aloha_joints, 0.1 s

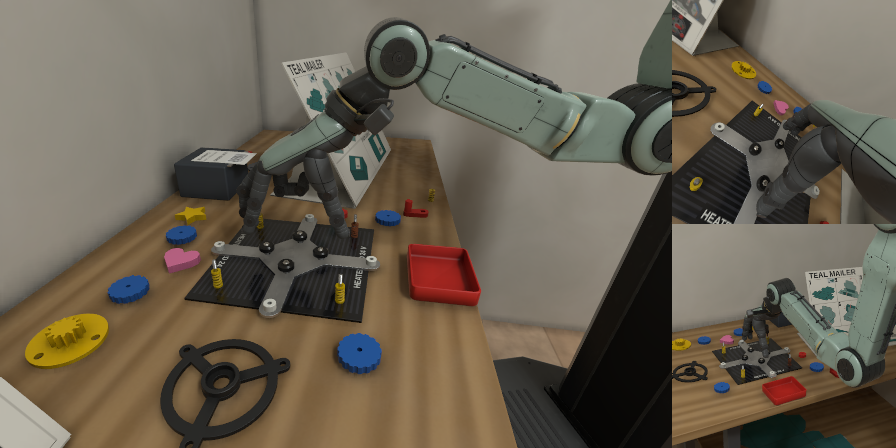R joints 10 3 107 -5 -73 7, 587 -86 65, 0 0 -100, 95 -30 0, 115, tips 20 -13 147, 31 125 149, 8 126 150, -13 48 80. Torso joints 664. Camera 611 375 317, -16 -86 -48, -99 17 2
[0.175, 0.047, 1.873, -0.080, -1.283, 0.130, 1.00, 0.020, -0.013, 0.147, 0.031, 0.125, 0.149, 0.008, 0.126, 0.150, -0.013, 0.048, 0.080, 0.664]

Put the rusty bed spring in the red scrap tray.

[0.179, 0.049, 1.882, -0.077, -1.293, 0.125, 0.96, 0.020, -0.006, 0.148, 0.031, 0.120, 0.150, 0.008, 0.121, 0.150, -0.013, 0.049, 0.079, 0.664]
